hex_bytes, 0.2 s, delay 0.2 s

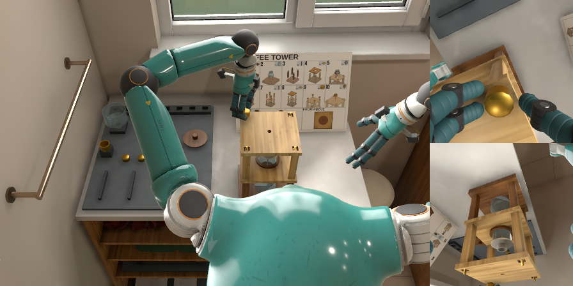R 355 839 764, -51 84 19, -35 0 -94, 126, tips 0 -75 146, 12 74 147, -12 74 147. L 59 863 927, 1 100 0, 47 -1 88, 33, tips 0 25 146, 12 -25 147, -12 -24 146. Base. Camera 1971, -3 74 68, 100 4 0

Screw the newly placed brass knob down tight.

80080080080080080000080080080080080080080080080080B7FE8007EC809262BDE800800800800800800800800800800800800
